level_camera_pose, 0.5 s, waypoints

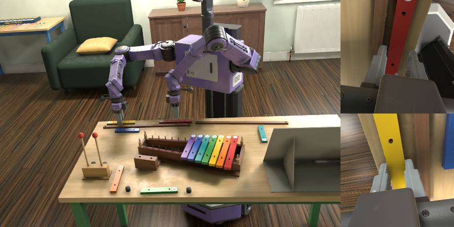R -348 895 1599, 0 100 0, -8 0 -100, 25. L -36 863 1571, 0 100 0, 7 0 100, 33. Base. Camera 913, -4 48 88, 100 8 0
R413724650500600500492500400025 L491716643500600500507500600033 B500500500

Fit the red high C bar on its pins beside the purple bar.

R413724650500600500492500400017 L491723643499600500508500600017
